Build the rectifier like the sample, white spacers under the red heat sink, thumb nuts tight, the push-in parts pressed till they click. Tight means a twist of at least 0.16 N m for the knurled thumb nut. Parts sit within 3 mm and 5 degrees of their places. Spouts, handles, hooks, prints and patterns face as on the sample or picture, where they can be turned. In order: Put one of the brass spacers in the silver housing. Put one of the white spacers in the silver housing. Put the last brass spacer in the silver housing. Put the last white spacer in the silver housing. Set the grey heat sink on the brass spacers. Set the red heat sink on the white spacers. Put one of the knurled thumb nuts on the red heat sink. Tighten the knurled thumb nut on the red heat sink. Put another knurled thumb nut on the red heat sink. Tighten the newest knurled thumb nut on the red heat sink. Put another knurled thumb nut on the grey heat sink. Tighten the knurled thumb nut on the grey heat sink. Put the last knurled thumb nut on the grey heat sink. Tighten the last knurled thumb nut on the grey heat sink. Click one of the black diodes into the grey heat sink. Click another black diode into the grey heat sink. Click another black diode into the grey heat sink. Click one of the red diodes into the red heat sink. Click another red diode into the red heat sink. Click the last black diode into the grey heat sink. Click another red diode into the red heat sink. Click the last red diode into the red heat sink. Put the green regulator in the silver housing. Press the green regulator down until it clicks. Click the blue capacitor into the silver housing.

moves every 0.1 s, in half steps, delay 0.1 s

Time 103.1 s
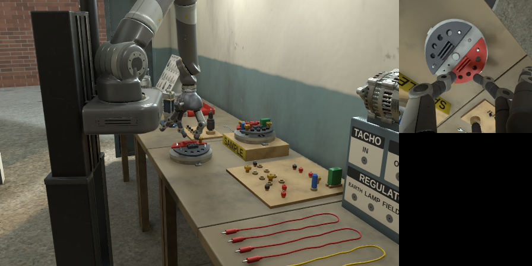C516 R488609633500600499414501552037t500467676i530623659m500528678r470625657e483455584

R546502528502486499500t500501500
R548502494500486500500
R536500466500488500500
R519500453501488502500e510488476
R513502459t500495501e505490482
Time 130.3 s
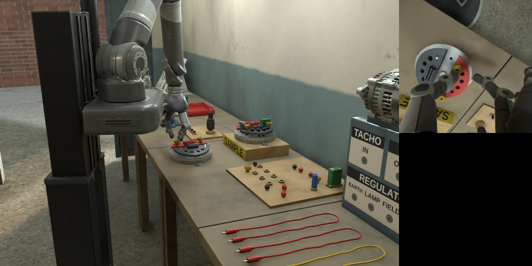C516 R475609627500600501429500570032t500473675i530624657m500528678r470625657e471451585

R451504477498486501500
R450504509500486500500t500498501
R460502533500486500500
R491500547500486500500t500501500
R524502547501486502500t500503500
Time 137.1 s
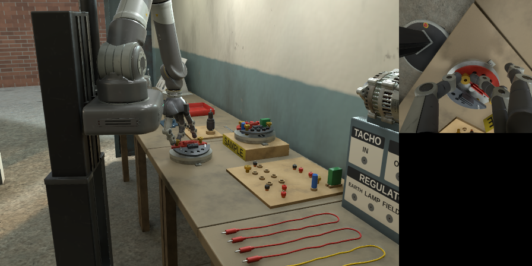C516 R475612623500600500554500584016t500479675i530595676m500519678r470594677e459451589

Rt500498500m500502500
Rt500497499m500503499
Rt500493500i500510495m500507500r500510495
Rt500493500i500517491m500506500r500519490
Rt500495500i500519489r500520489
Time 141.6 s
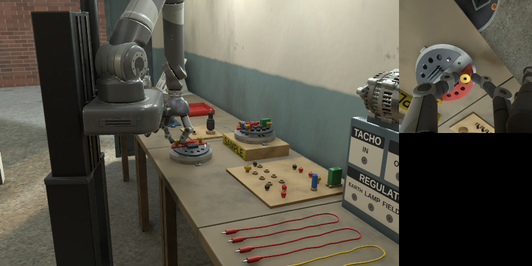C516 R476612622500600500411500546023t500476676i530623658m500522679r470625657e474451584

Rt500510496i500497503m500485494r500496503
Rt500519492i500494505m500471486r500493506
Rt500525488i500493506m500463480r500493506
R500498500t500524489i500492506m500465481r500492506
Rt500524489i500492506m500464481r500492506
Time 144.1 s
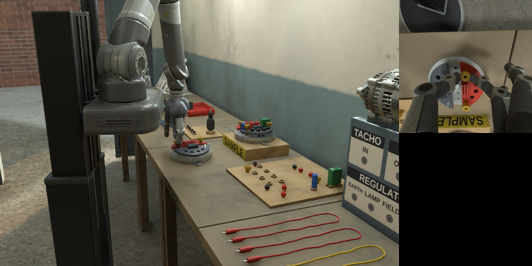C516 R477612623500600501479499598015t500478675i530594676m500517677r470595676e467451587

Rt500523490m500468483
R491500498498502501500
Rt500522491m500469484
hold
hold
R493500498t500511496m500484494
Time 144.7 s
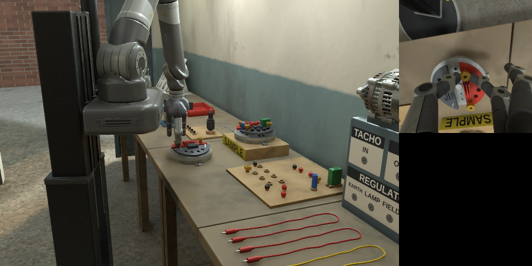C516 R477612623500600501487499599015t500478675i530594676m500517677r470594676e466451587

R496498499t500501500m500499500
R493498498t500499500m500501500
R491500498t500498500m500502500
R493500498t500498499m500502499
Ri500502499m500502499r500502499
Rt500498500i500504498m500503500r500504498
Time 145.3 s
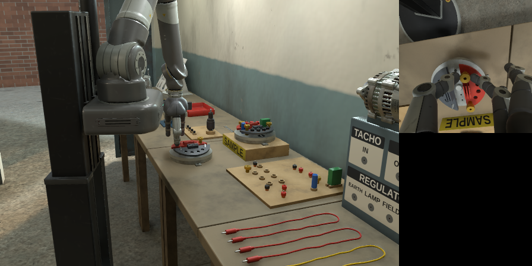C516 R476612622500600500487500599022t500475675i530594676m500521677r470595676e465451587

Rt500501500m500501500
Ri500509496m500501500r500509496
Rt500503501i500528482m500497501r500528482
Rt500503501
Rt500504501m500496501r500518487
Rt500507498i500505496m500489496r500505496
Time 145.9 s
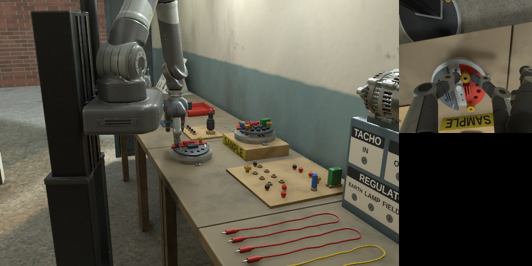C516 R476612622500600500487500599020t500477676i530623658m500521679r470623658e465451587

Rt500521490i500496504m500467483r500495504
Rt500530484i500493506m500455472r500493506
R500500500t500525488i500492506m500462479r500493506
Rt500524489i500492506m500463481r500492506
Rt500523490i500492506m500464482r500492506
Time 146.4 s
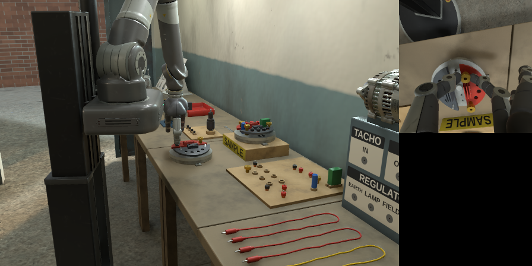C516 R476612622500600500487500599016t500480675i530616664m500518677r470618663e466451587

Ri500492505r500492506
Ri500492505m500465482r500492505
R500498500499502498500t500522490i500492505
R500498500499514498500i500492505m500466483r500497502
R500498500500528500500i500492504r500495503
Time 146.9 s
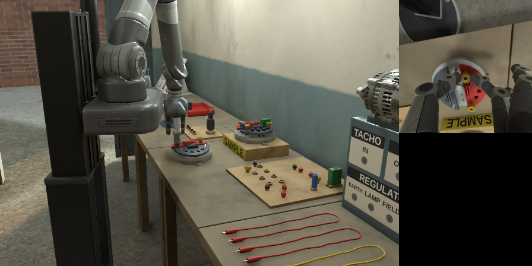C516 R476612622501600500490500599016t500479675i530605672m500518677r470606671e465451588

R500498500500534500500
R500498500498536501500r500497501
R500500500498536501500t500521491i500496502m500467484r500499501
R500500500500536500500r500498501
R500500500500536500500
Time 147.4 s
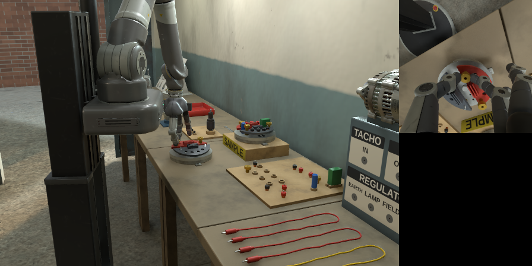C516 R476612622500600499522501597016t500479675i530597676m500519677r470603673e462451589

R500500500500534500500r500501499
R500500500500490500500r500500499
R504500499r500499500
R504500499500492500500r500497501
Rr500495502
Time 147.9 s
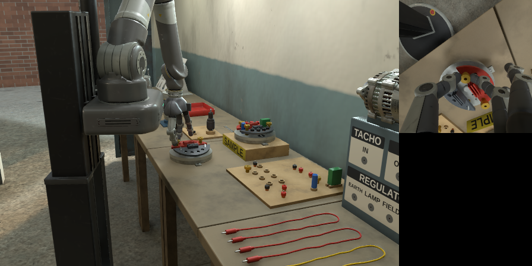C516 R476612622500600500528500596016t500479675i530595677m500519677r470600674e462451589

hold
R504500499t500513495m500479492r500498501
Rt500502499m500496499r500502499
Rt500499500m500501500r500503499
Rt500498500m500502500r500503499
Rt500497500m500503500
Rt500496500i500506497m500504500r500505497
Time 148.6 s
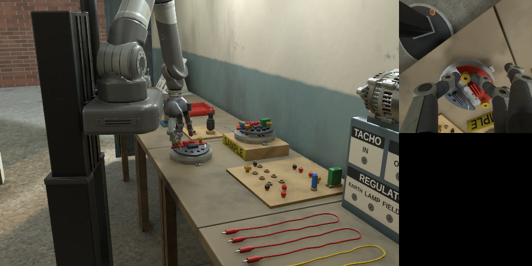C516 R476612622500600500528500596022t500476676i530595677m500522678r470599674e462451589

Rt500495500i500517491m500505500r500514491
Rt500497500i500519489m500503500r500516490
Ri500516490r500518488
Ri500513490r500512491
Ri500511491r500508493
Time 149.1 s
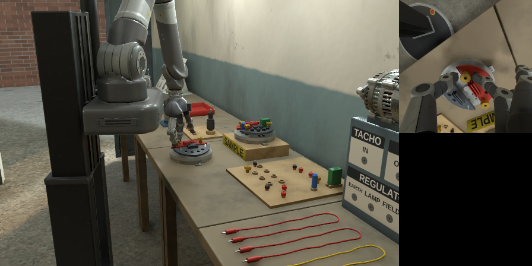C516 R476612622500600500528500596030t500472676i530614666m500526678r470619662e462451589

Ri500508493
Ri500505496r500503497
Rr500503497
R502490499r500506495
R504472501500496500500
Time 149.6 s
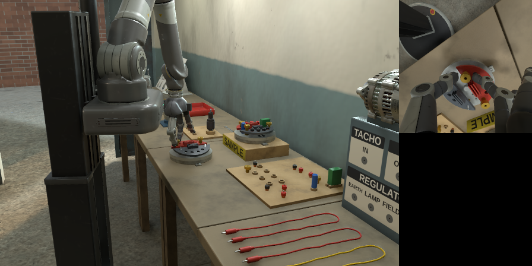C516 R476612622500600499528501596030t500472676i530625657m500526678r470618663e462451589

R512464505500490500500
R530474510500478500500
R544488514500470500500
R549496517500466500500
R551498518500464500500
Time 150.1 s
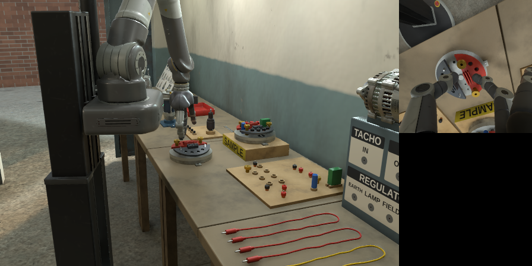C516 R484605625500600500509500600030t500472676i530625657m500526678r470624657e465448584

R549500517500464500500
R551502516500464500500
R549506517500464500500
R544514514500470500500
R530526510502480499500
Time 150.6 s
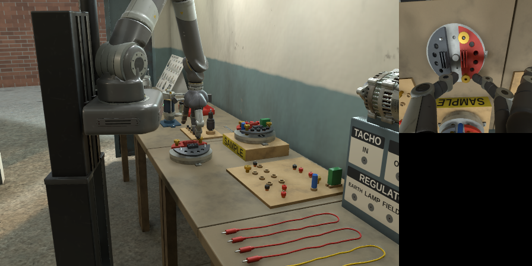C516 R497606630500600499474500597030t500472676i530625657m500526678r470624657e476451583

R514528506502488499500
R505518503
R502508499t500501500m500498500
R502504499t500506498i500498502m500490497r500498501
R499504498t500502499i500500499m500497499r500500499
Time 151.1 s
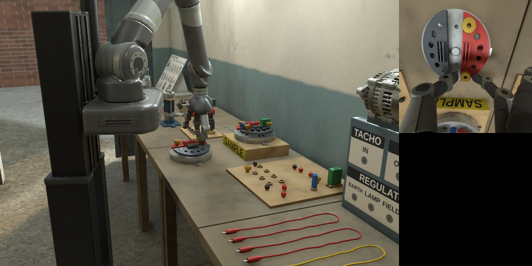C516 R501611631500600500467500594029t500472676i530625657m500525678r470624657e481456586

Rt500501500m500501500r500501499
Ri500502498m500503501
Rt500500501i500503497m500500501
Rt500503501m500497501
Rt500504500m500496500
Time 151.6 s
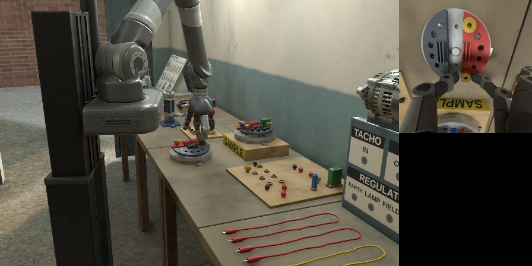C516 R501612631500600500467500594026t500474675i530621660m500523678r470625657e481456586

Rt500504500m500495500
Rt500503499m500493498
Rt500516493i500501499m500473488r500495504
R500500500t500528486i500498502m500457475r500493506
Rt500529485i500494505m500456473r500493506
Rt500529486i500493505m500457475r500492506
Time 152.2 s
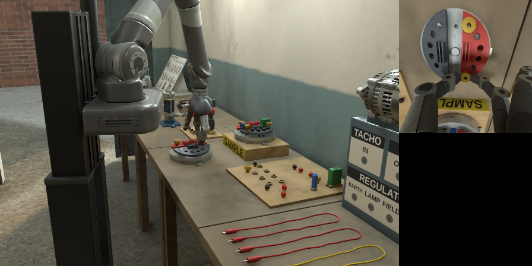C516 R501612631500600500467500594017t500479675i530619662m500519677r470621660e481456586

Rt500529486i500493505m500455474r500492506
Rt500530485i500494504m500454472r500492506
Ri500493504r500492505
R499498498500512500500i500493504m500454473r500492505
R498498499500528500500i500493504m500455473r500492505
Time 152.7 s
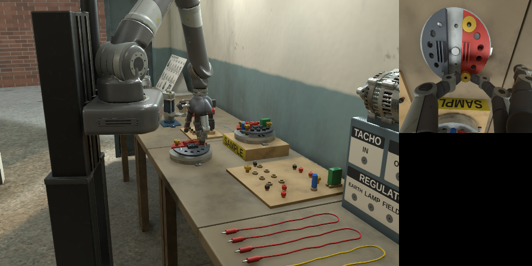C516 R501612631500600500467500594016t500479674i530609669m500519677r470610669e482456586

R498498499498536501500t500529486i500493504r500492504
R493498496498536501500t500527487i500494503m500459476r500494503
R491498497500528500500t500524489m500462479r500496502
R489498499500518500500t500523489i500497501m500464480r500495502
R489498499498514501500t500522490i500497501m500465481
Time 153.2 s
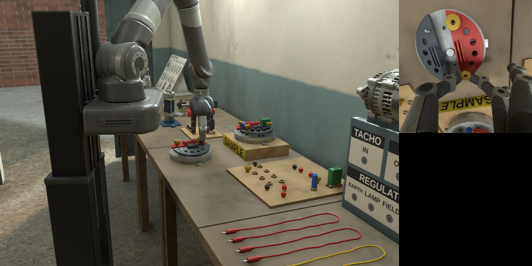C516 R502612631501600501494499600013t500481674i530599675m500517677r470599674e479456588

R489498499499514502500t500521491i500496501m500466483
R498500501500496500500i500497501
Rm500466482
Rt500522490m500467482
hold
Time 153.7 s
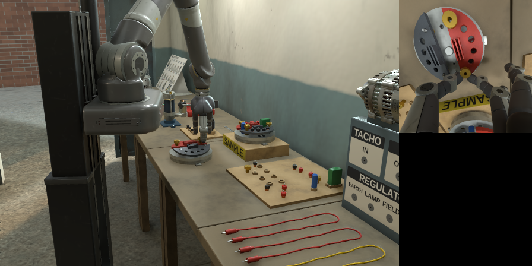C516 R504612631502600501497499600003t500484674i530594676m500510675r470595676e479457588

hold
R498498499500500500500t500515494m500478489r500499500
hold
Rt500514494m500480490
hold
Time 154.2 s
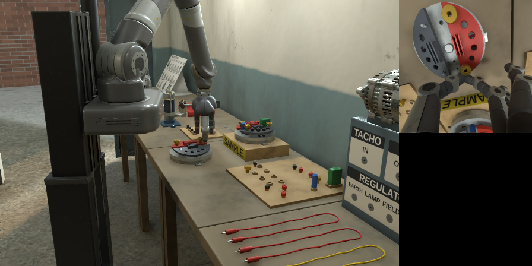C516 R505612631502600501497499600000t500488673i530594676m500505673r470594676e480457588

R490500501t500515493m500479489
R498500501500500500500
hold
R498500499t500513494m500483490
Rt500512494
R500500500t500511493m500484490
hold
Rt500510493m500485490
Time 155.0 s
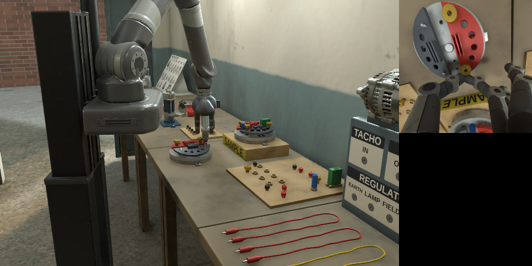C516 R505612631502600501497499600000t500488673i530594676m500505673r470594676e480457588

hold
Rt500509494m500486491
R489498499t500505497i500505498m500492495r500505498
R479498498t500493501i500515492m500508502r500518491
R477500499499498502500t500482504i500525485m500523507r500524486
Rt500479504m500526507r500521487
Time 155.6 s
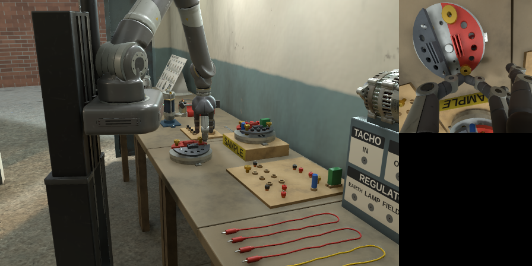C516 R505612631502600501497499600000t500486671i530599674m500506672r470600674e479456588

Rt500483504i500515489m500521505r500515488
Rt500492502i500509493m500509502r500509493
Rt500499501m500501500
Rt500502500m500496499
R500498500t500503500
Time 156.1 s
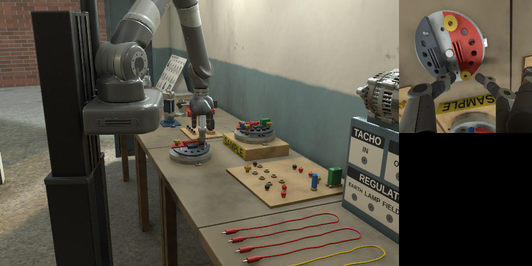C516 R502612631501600500496500600042t500467676i530625657m500532679r470625657e479456588

Rt500503500m500497500
R499482498m500498500
R499458498m500498500
R509440487500510500500t500501500
R520436469500522500500t500501500
R531448457500530500500
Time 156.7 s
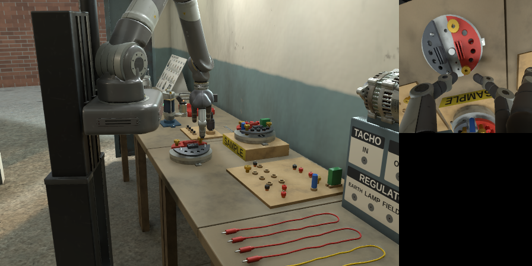C516 R503604630501600500500500600034t500470676i530625657m500528678r470625657e477451583

R536468452500534500500t500501500m500499500
R535484450499536502500
R535494448499536502500
R536498447500536500500
R537498449500536500500
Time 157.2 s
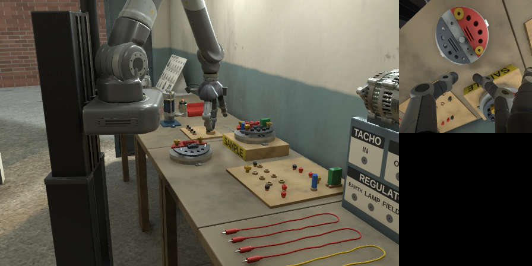C516 R513595615500600500535499594032t500471676i530625657m500527678r470625657e477444572

R535500450498536501500
R535500450498534501500
R535500448500534500500
R535500448500536500500
R536500447500536500500
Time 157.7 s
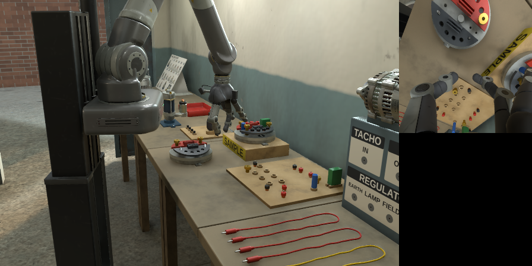C516 R522595602500600500562500578032t500471676i530625657m500527678r470625657e480443568

R537500449500536500500
R536502447500536500500
R535504448500536500500
R535510448500534500500
R535520448500534500500
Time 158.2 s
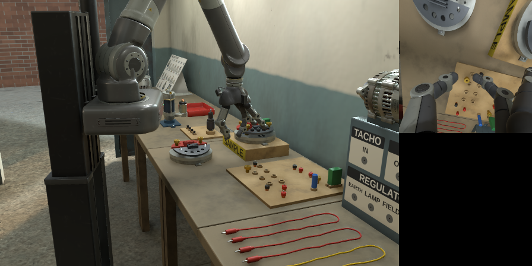C516 R532596588500600501586500551032t500471676i530625657m500527678r470625657e484443564

R535538450500536500500
R534556452500534500500e550536514
R524562468500524500500e549540517
R511556486499510498500e543536510
R501538496499502498500
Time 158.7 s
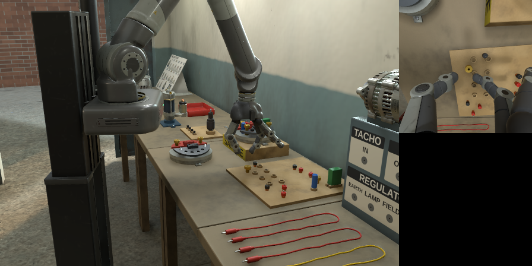C516 R541609575499600501598501522032t500471676i530625657m500527678r470625657e499453565

R499518498
hold
hold
R503486503500506500500
R507478504500510500500
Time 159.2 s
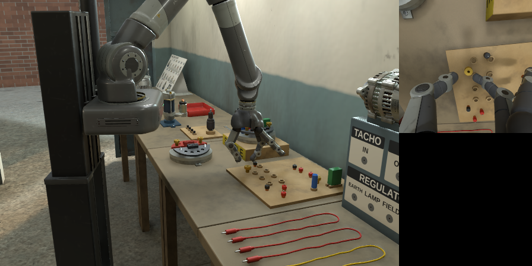C516 R541613574500600501598500522032t500471676i530625657m500527678r470625657e500454566

R509492503500510500500
R509514502498510501500
R505518503
R501510502
hold
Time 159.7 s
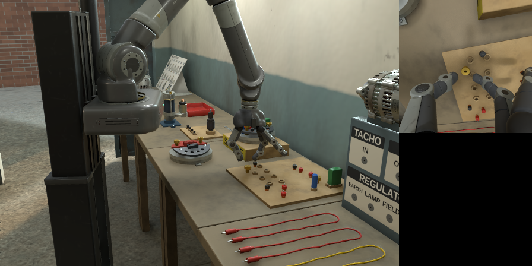C516 R543613575499600500599501513032t500471676i530625657m500527678r470625657e500455568

hold
hold
hold
hold
R500512500
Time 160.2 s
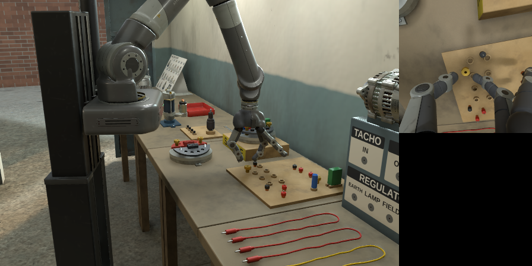C516 R543613575500600500599500514032t500471676i530625657m500527678r470625657e500456568

R502524499501502498500
R502528499
R499528498500500500500
R500522500
R500516500t500504500m500495500
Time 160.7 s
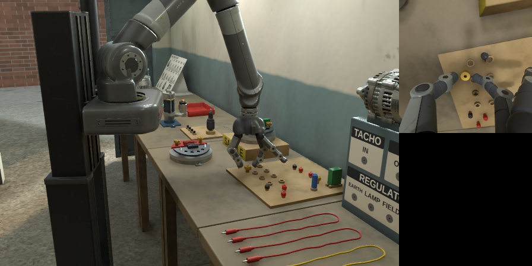C516 R543620575500600500599500513032t500471676i530625657m500527678r470625657e504459568

R499510498t500505500m500494500
Rm500494500
R500502500t500505500m500494500
Rt500505500m500494500
Rt500501500m500497499
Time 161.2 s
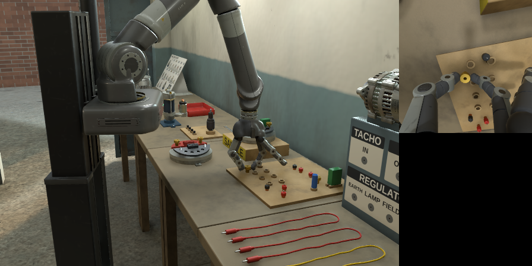C516 R544622575500600500599500513021t500476676i530625657m500520679r470625657e506461569

Rt500504498i500497502m500491496r500498502
R498496501t500508497i500493506m500486494r500493506
R496476501t500509496i500493506m500485494r500492506
R493452504500502500500t500510497i500492506r500492507
R473436514500506500500i500492506r500492506
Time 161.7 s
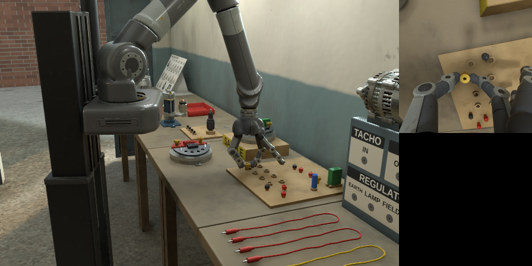C516 R543616575500600500599500512018t500477675i530617663m500518678r470617663e502457568

R448434528500512500500i500492506r500492506
R429446540500518500500i500492505r500492505
R416462546498520501500i500492505r500492505
R412480549498520501500i500492505r500492505
R409492552500522500500i500492505r500492504
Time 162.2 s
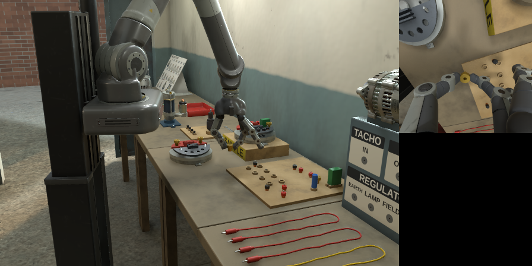C516 R525604585501600500600499498018t500477676i530606670m500519678r470607671e484447571

R409498550501522502500
R409498550501522502500
R407500551500522500500r500495502
R407500551500522500500
R409502550501520502500
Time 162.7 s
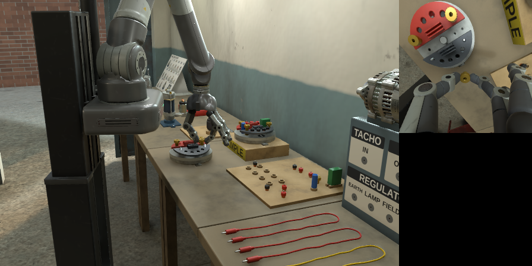C516 R497603601501600500597499474018t500477676i530600675m500519678r470597675e461444579

R414504547501520502500
R432510537500516500500e447510524
R454516526500510500500e467512522
R479514513e491510513
R497508503501502502500e504504505
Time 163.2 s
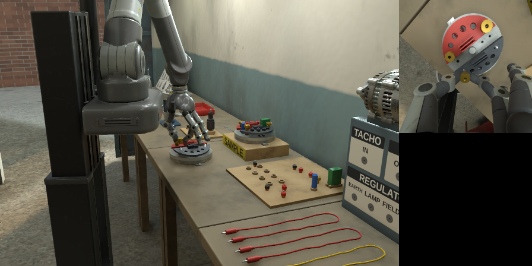C516 R481606609501600499593499462018t500477676i530600675m500518678r470595676e450446585

Re507502502
hold
R500500500
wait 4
R500500500
hold
hold
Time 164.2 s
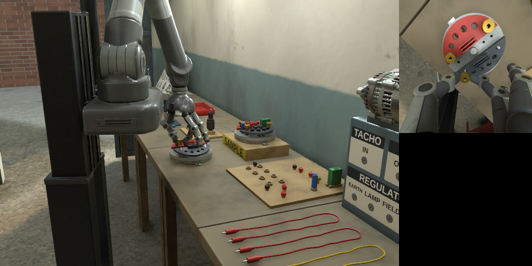C516 R481607610500600499592500462018t500477676i530600675m500519678r470595676e450447586

R500504500
R500508500502500499500
R500512500
R499512498
R500510500
R500510500
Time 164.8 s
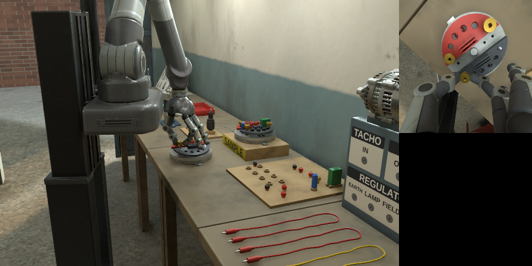C516 R481609610500600500592500462018t500477676i530600675m500519678r470595676e452448587

R500508500
R500506500500506500500
R500502500500538500500
R500502500500574500500
R500500500500588500500
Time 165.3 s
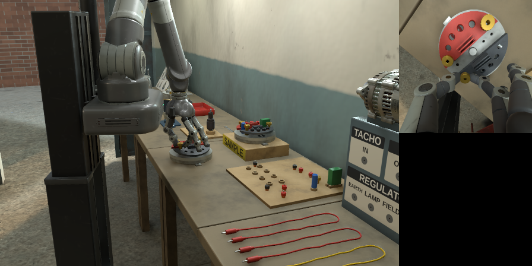C516 R481611609500600500587500450017t500478675i530600675m500518678r470595676e452449589

R498500501500590500500
R498502501500590500500
R501500502500584500500
R501500502500552500500
hold
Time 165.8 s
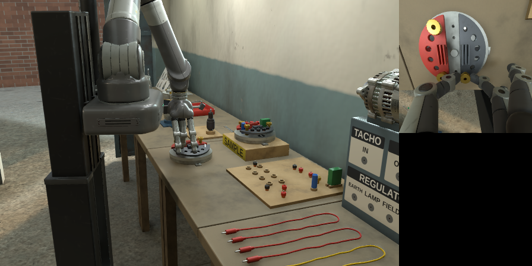C516 R481611609500600500520500402017t500478675i530600675m500519678r470595676e442453593

hold
Rt500506498m500489497
Rt500502499m500496499
Rt500499500m500501500
Rt500498500m500502500
Rt500496500m500503500
Rt500495500m500503499
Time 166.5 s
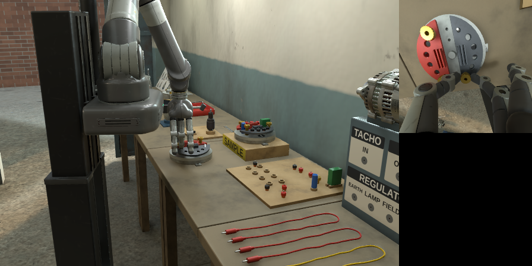C516 R481611610500600500513500401021t500477675i530600675m500521678r470595676e441453593

Rt500494500i500512493m500506499r500514493
Ri500515491m500505500r500520489
Ri500514491r500520488
Ri500510493r500514490
Ri500506495r500510491
